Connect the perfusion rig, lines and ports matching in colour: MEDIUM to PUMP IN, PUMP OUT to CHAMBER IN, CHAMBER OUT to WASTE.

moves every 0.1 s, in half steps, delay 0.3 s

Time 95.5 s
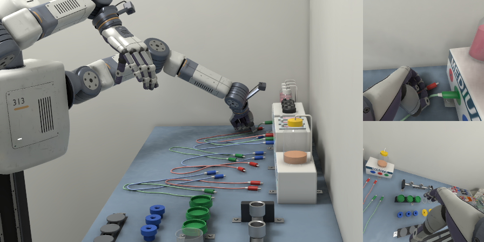C515 R467572610500600500578500437096t515488623i521606624m504606625r487607622l472604602e397541561 L556659792541590511526500403000t518464607i519447608m506457574r490460566l479461559e469580764

Lt500496498i501503498m500500497r500500497l501500497
Lm500500497r500500497
Lt500496499m500500497l500499498
Lr500499498
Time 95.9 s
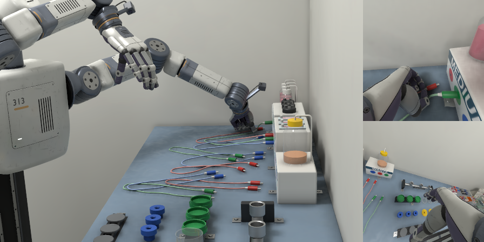C515 R467572609500600500578500437096t515488623i521606624m504606625r487607622l472604602e397541561 L556660792541590511526500403000t518463606i519448608m506457571r490460563l479461557e469580764

L500500502
L491490507
L485474510i500504498m500499499
L485450508m500499498r499499499l500499499
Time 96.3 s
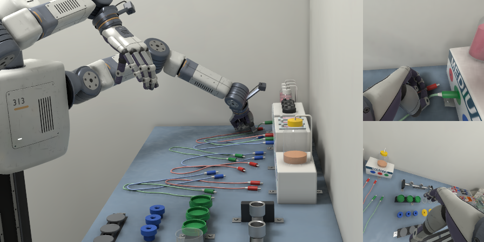C515 R467572610500600500578500437096t515488623i521606624m504606625r487607622l472604602e397541561 L556660792541590511526500403000t518463606i520448607m506457568r490460561l479460554e469580764

L489436505498502500500t500497499i500503499
L494440503492508501500
L497458508486516500500
L502486514480522502500m500500501l500501501
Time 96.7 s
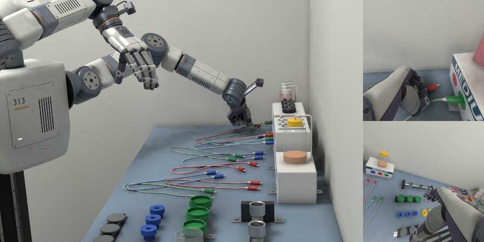C515 R467572610500600500578500437096t515488623i521606624m504606625r487607622l472604602e397541561 L554654794541590511526500403000t518463606i519448608m506456567r490459560l479460554e467574764

L508508519476524501500
L514520518476526501500
L520524515476526499500
L529520508482518500500
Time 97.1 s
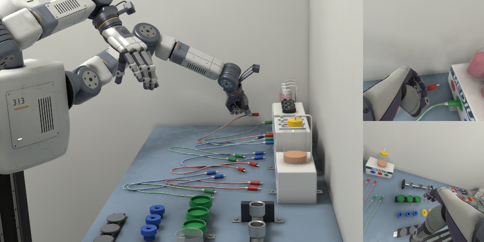C515 R467572609500600500578500437096t515488623i521606624m504606625r487607622l472604602e397541561 L553646795541591498516491402000t518463607i519448608m506456566r490458559l478459553e461567766

L530516500490510499500
L521510496
L506504499500502500500
L500500500
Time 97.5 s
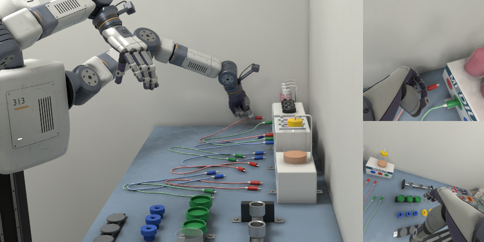C515 R467572610500600500578500437096t515488623i521606624m504606625r487607622l472604602e397541561 L557650797539589476499475403000t518463607i519448608m506456567r490458559l478460554e461572767

hold
hold
hold
hold
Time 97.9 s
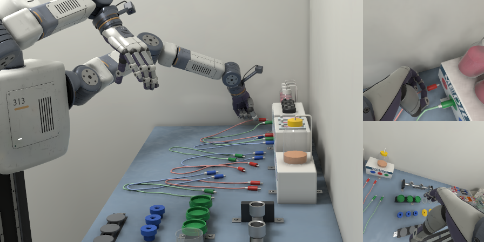C515 R467572610500600500578500437096t515488623i521606624m504606625r487607622l472604602e397541561 L560651796539588474497473404000t518463607i519448608m506456567r490458559l478460554e463575767

hold
L506496499
L513494496
L513496496
L512498497
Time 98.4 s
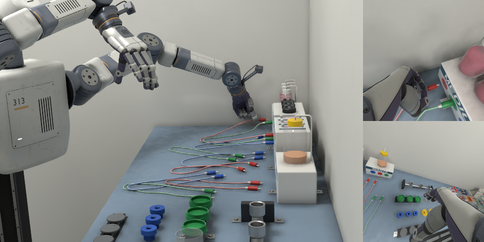C515 R467572610500600500578500437096t515488623i521606624m504606625r487607622l472604602e397541561 L560651796539588474497473404000t518463607i519448608m506456567r490458559l478460554e463575767

L519500496
L523500497
L516500498
Lt501496498i501504498l501499499
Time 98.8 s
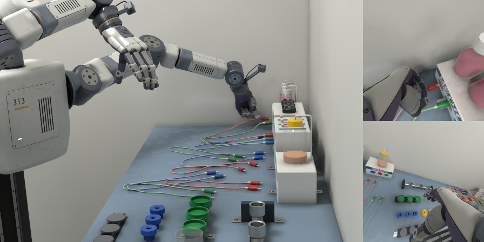C515 R467572610500600500578500437096t515488623i521606624m504606625r487607622l472604602e397541561 L563650796539588474497473404000t518463607i519448608m506456567r490458559l478460554e465577766

Lt501495498m500500499r500500499
Lt501495497i501505497m500500498r500499498l501499498
L506502497t501494497i501506496m500500497r500499498l500499498
L511504495t501493497i501507496r500499498
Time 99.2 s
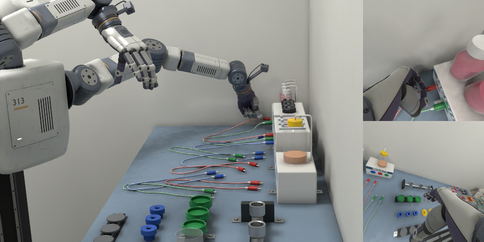C515 R466572610500600500578500438096t515488623i521606624m504606625r487607622l472604602e397541561 L565650796539589474497473404000t517463606i519448608m506456567r490458559l478459554e467580765

L515504492m500499498
L522504489l500500499
L524506487r500500499
L526506485
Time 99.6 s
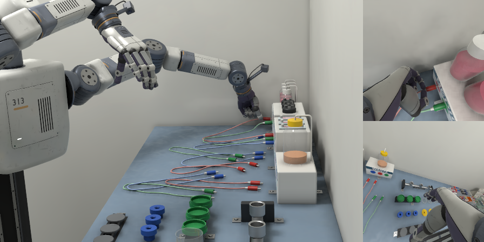C515 R466572610500600500578500437096t515488623i521606624m504606625r487607622l472604602e397541561 L565650796539589475498474404000t517463606i520447608m506456564r490457557l478458552e467580765

L528506483
L526508487
L522504489
L515502492
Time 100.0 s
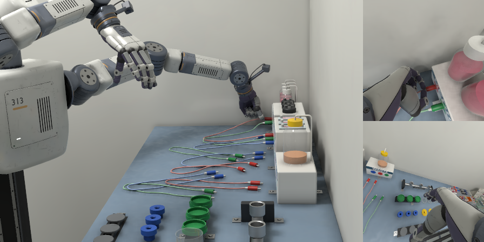C515 R466572610500600500578500438096t515488623i521606624m504606625r487607622l472604602e397541561 L566650795539589475498474404000t517463606i520447608m506455563r490457556l478458551e468583765

L509500495
L502498498
L498498502
L498498502
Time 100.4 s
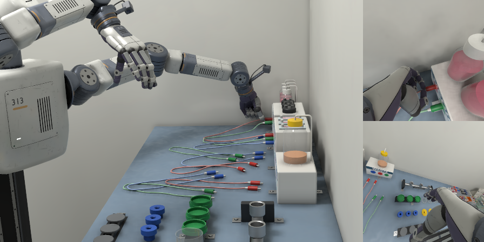C515 R466572610500600500578500437096t515488623i521606624m504606625r487607622l472604602e397541561 L566651796539589475498474404000t517462607i520447608m506455563r490457556l478458551e469583764

hold
Lt501494496
Lt501496497i499505497
Lt501497498i499504498m500501501r500500501l501500501
Lt501496498i500504498m500501502r500500502l501501502
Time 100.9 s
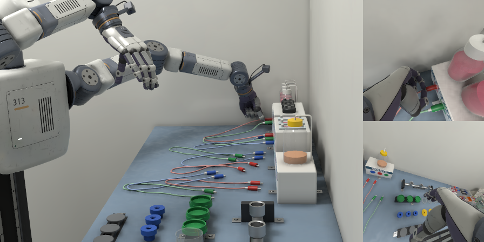C515 R467572609500600500578500437096t515488623i521606624m504606625r487607622l472604602e396541561 L566651796539588474497473404000t517463607i520447608m506455563r490457556l478458551e468581765

L500500498m500500502
Lt501498498i500501498m500501503r500501502l501501502
Lt501502499i499495499m500501505r500501504l501502503
Lt501505500i499491500m500503506r500502506l500501505
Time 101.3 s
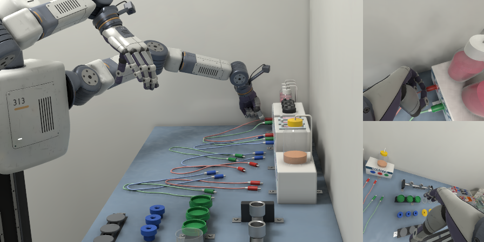C515 R467573610500600500578500437096t515488623i521606624m504606625r487607622l472604602e396541561 L566651796539588474497473404000t517463607i519448608m506456564r490458557l478459552e468581765

Li499490500m500500507l500501505
Lr500501505
Lt500501500i500498500r500500502
Lr500500502l500500501
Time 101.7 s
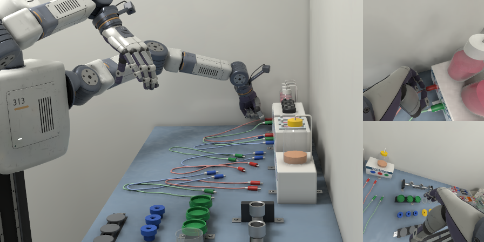C515 R467572610500600500578500437096t515488623i521606624m504606625r487607622l472604602e397541561 L566651796539588474497473404001t518466606i518442608m506458570r490459562l479461556e468582765

L498496502m500500501
L490478503
L478460501500498500500
L462460481506488501500
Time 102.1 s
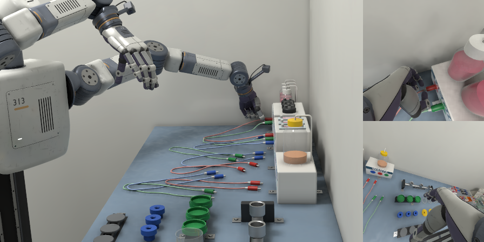C515 R467572610500600500578500437096t515488623i521606624m504606625r487607622l472604602e397541561 L566651796539588474497473404006t518468607i518438608m506457574r490460566l478461559e468582765

L453470458510476501500
L461486439512468503500
L478498433514466504500e514482486
L488506430514464504500
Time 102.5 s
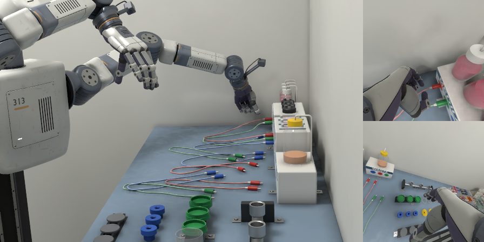C515 R467572610500600500578500437096t515488623i521606624m504606625r487607622l472604602e397541561 L560644794540589479503476403006t518468607i518438608m506457574r490460566l478461559e463574767

L490506430514464504500
L488502432516464504500
L486504432516464504500
L487510424514464502500
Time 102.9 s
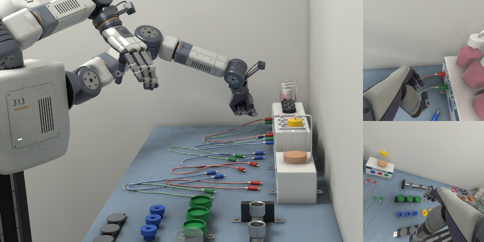C515 R467573609500600500578500437096t515488623i521606624m504606625r487607622l472604602e397541561 L556643780541591498528486405006t518468607i518438608m506457574r490460566l478461559e464569765

L487518422514466502500
L488534436510476501500
L491544457504488500500
L497530477502496500500
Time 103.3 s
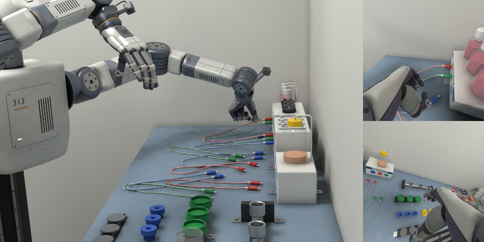C515 R467572610500600500578500437096t515488623i521606624m504606625r487607622l472604602e397541561 L553644766537591519552496414006t518468607i518438608m506457574r490460566l478461559e471582762

L499512492
L500502498
hold
L502504502
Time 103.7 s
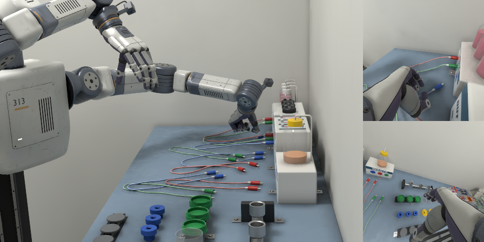C515 R467572610500600500578500437096t515488623i521606624m504606625r487607622l472604602e397541561 L551650758535590525559500419006t518468607i518438608m506457574r490460566l478461559e476598758

L509514509
L518526516
L522532517500502502500
L518534514
L511528509
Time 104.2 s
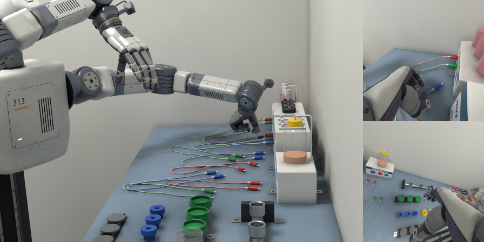C515 R467572610500600500578500437096t515488623i521606624m504606625r487607622l472604602e397541561 L552652759535590525559500419006t518468607i518438608m506457574r490460566l478461559e476600758

L505522507500500498500
L502512502
hold
hold
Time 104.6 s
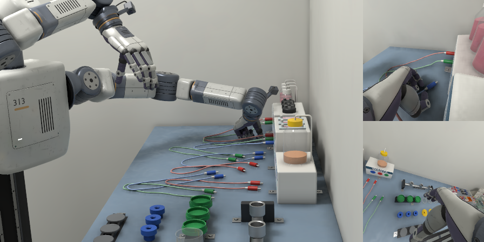C515 R467573610500600500578500437096t515488623i521606624m504606625r487607622l472604602e396541561 L556658762534591525558500419006t518468607i518438608m506457574r490460566l478461559e477605755

Lt499496500i500505500
L500502500
Li500505500
Lt500498500i501505500
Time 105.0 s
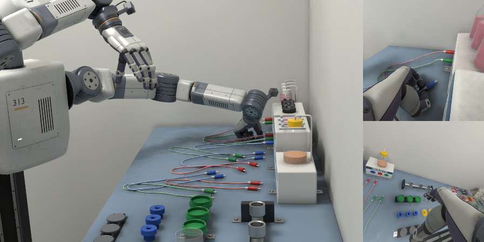C515 R467572610500600500578500437096t515488623i521606624m504606625r487607622l472604602e397541561 L556660762535590525558500419005t518467606i518438608m506457574r490460566l478461559e477606755

Li501505500
Lt500498500i501505500
Lt499503500i500505499
Lt500499499i500502499m500500499r500500499
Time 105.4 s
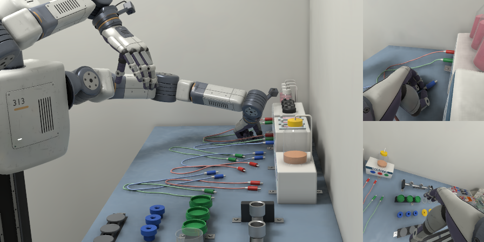C515 R467572610500600500578500437096t515488623i521606624m504606625r487607622l472604602e397541561 L556660762535590525558500419000t518464606i519445608m506457574r490460566l478461559e477606755

Lt500496498i500504497m500500497r500500497l501500498
Lt501493497i501505497
Lt500495498i501504498m500500497r500500497l501499497
Lt500497499i500503499m500500497r500500497
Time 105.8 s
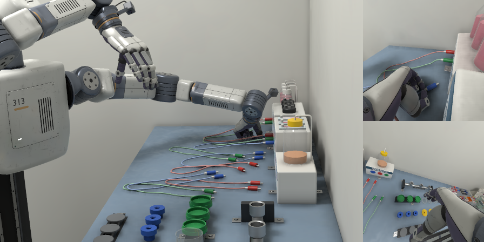C515 R467572610500600500578500437096t515488623i521606624m504606625r487607622l472604602e397541561 L556660762535590525558500419000t518464606i519448608m506457574r490460566l478461559e477606755

Li500502499m500500497r500500497l500500498
Lm500500497r500500497l500500498
Lm500500497r500499498
L500498502l500499499
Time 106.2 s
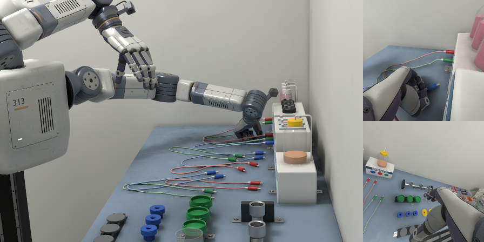C515 R467572610500600500578500437096t515488623i521606624m504606625r487607622l472604602e397541561 L556660762535590525558500419000t518463606i519448608m507457570r490460562l479460556e477606755

L492480501
L484460502
L477444505500506500500
L475440507500512502500
L482450512502522502500i501503499
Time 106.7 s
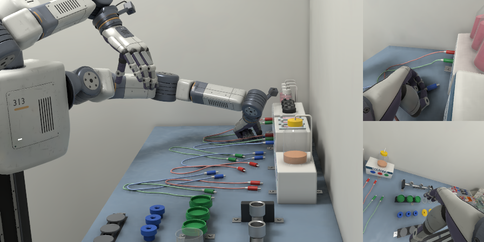C515 R467573610500600500578500437096t515488623i521606624m504606625r487607622l472604602e397541561 L555658762534591525558500419000t518463606i519448608m507456567r490459560l478460554e477604756

L490466517502530502500
L495478526502534502500
L498486534501536504500t500496499i500504498m500499500r500499499l500500499
L502492536501536504500t500496498m500499499
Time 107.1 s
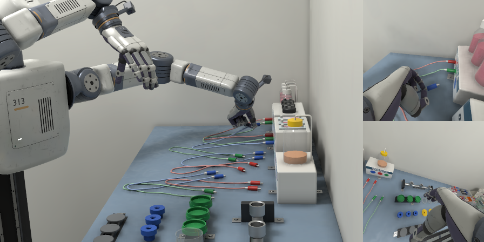C515 R467572610500600500578500437096t515488623i521606624m504606625r487607622l472604602e397541561 L551647764536590522551501414000t518463606i519448608m507457567r490459560l478459554e473586761

L504496533502536502500
L507500529502536502500t500496499
L507504527504536502500t500497499i501503498
L509518521504530502500m500500501
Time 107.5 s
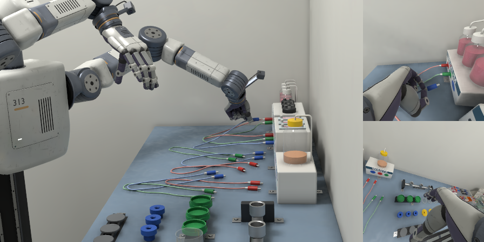C515 R467572610500600500578500437096t515488623i521606624m504606625r487607622l472604602e397541561 L550644770539591514527503404000t518463606i519448608m507456566r490458559l478459553e467568762

L514534514502522502500
L526536503500512500500l501500501
L532526498500504500500
L523512497r500500501
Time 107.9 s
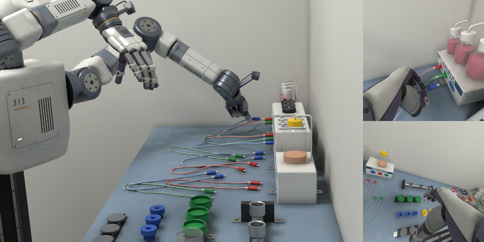C515 R467572610500600500578500437096t515488623i521606624m504606625r487607622l472604602e397541561 L552645775540591506502506400000t518463606i519448608m507456566r490458559l478459553e464562762

hold
hold
hold
hold
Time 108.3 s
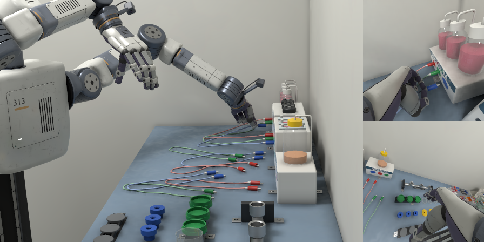C515 R467573610500600500578500437096t515488623i521606624m504606625r487607622l472604602e396541561 L557651775539592504497506400000t518463606i520448608m507456567r490458559l479459554e466568763

hold
hold
L500498500
hold
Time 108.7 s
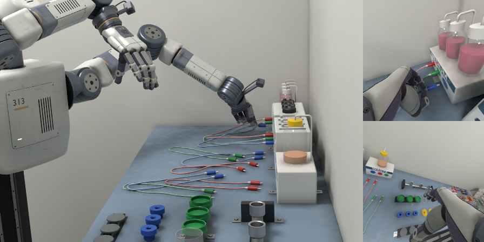C515 R467572610500600500578500437096t515488623i521606624m504606625r487607622l472604602e396541561 L557651775540592504497506400000t518463606i520448608m507456567r490458560l479459554e466568763

hold
L508500499
L515498496
L515500496
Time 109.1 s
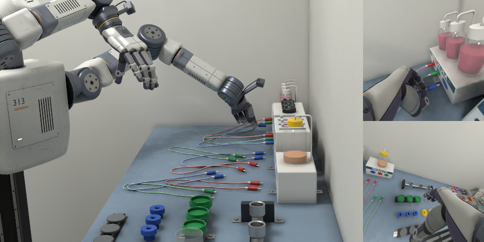C515 R467572610500600500578500437096t515488623i521606624m504606625r487607622l472604602e397541561 L557651775540592504497506400000t518463606i520448608m507456567r490458560l479459554e466568763

L512500497
L516500498
L523498497
L516502498
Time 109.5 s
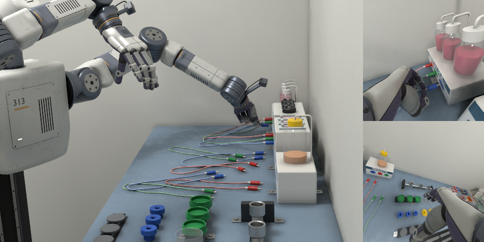C515 R467572610500600500578500437096t515488623i521606624m504606625r487607622l472604602e397541561 L560650775540592504497506400000t518463606i520448608m507456567r490458560l479459554e467570763

Lt501496498i500504498
Lt502495498m500500499r499500499l500500499
Li501505497m500500498r499499498l500499498
Lt502494497i501506497m500500497r500499497
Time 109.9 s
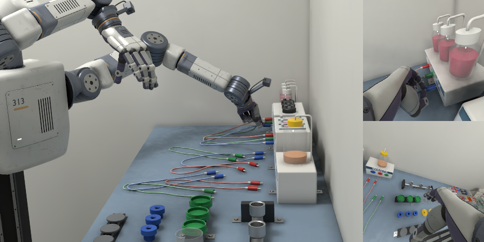C515 R466572610500600500578500437096t515488623i521606624m504606625r487607622l472604602e397541561 L562650775540592504497506400000t516463606i520448608m507456567r490458560l479459554e469574763

L506500497t502493497l500499498
L511500495
L515500496r500500499
L519500494m500499499l500500499
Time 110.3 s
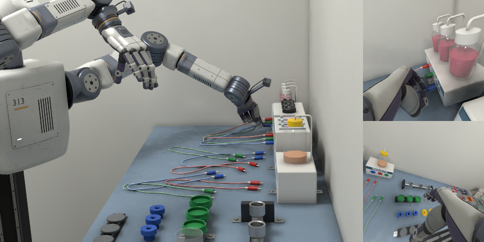C515 R466572610500600500578500437096t515488623i521606624m504606625r487607622l472604602e397541561 L562650775540592504497506400000t516463606i519448608m507456564r490457557l478459552e469574763

L523500493
L525502491
L525504493
hold
